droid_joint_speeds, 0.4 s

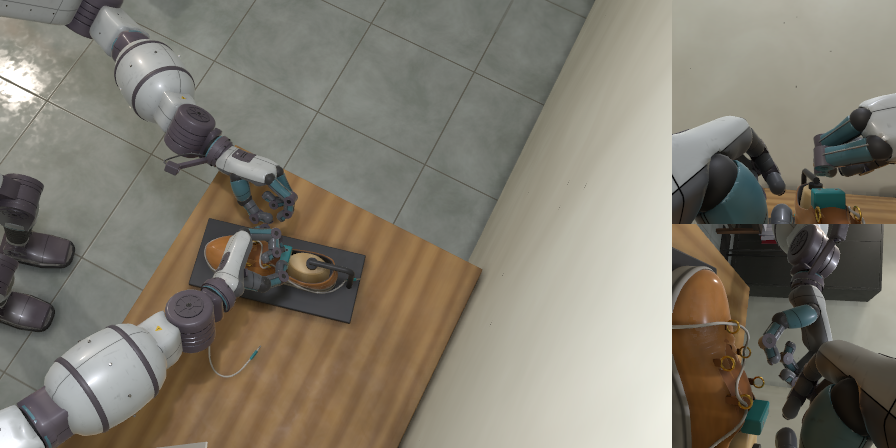R joints 112 49 -103 100 -25 11 39, 825 -56 142, 79 35 -51, -34 93 11, 2, tips 24 42 133, 27 75 136, 9 54 92. L joints 52 33 -40 111 -6 -32 81, 791 22 110, 55 -61 -58, -79 -15 -59, 3, tips 24 -41 133, 26 -75 135, 9 -54 93. Torso joints 430. Base. Camera 935 -516 1613, -2 35 -94, 98 19 5

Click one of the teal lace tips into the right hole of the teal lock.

[0.09, 0.01, -0.04, 0.01, 0.01, 0.02, 0.05, 0.98, 0.000, 0.000, 0.000, 0.000, 0.000, 0.000, 0.000, 0.000, 0.000, 0.00, 0.00, 0.00, 0.00, 0.00, 0.00, 0.00, 0.98, 0.000, 0.000, 0.000, 0.000, 0.000, 0.000, 0.000, 0.000, 0.000, 0.000, 0.000, 0.000, 0.000]
